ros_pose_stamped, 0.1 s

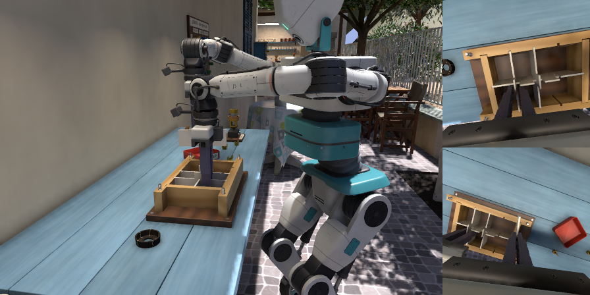R 506 1 167, 0 0 -100, -32 -95 0, 3. L 522 182 65, 0 0 -100, -49 -87 0, 17. Base. Camera 755 1020 403, -30 -92 -26, -95 31 -1
right_pose: {position: {x: 0.5058, y: 0.0010, z: 0.1667}, orientation: {x: 0.987, y: -0.164, z: 0.001, w: 0.001}}
right_gripper: {position: 0.0034}
left_pose: {position: {x: 0.5224, y: 0.1821, z: 0.0652}, orientation: {x: 0.968, y: -0.252, z: -0.001, w: 0.002}}
left_gripper: {position: 0.0170}
base: {forward: 0.0000, left: 0.0000, turn_left: 0.000}

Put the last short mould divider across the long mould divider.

right_pose: {position: {x: 0.5058, y: 0.0009, z: 0.1668}, orientation: {x: 0.987, y: -0.164, z: 0.001, w: 0.001}}
right_gripper: {position: 0.0003}
left_pose: {position: {x: 0.5223, y: 0.1820, z: 0.0653}, orientation: {x: 0.968, y: -0.252, z: -0.001, w: 0.002}}
left_gripper: {position: 0.0174}
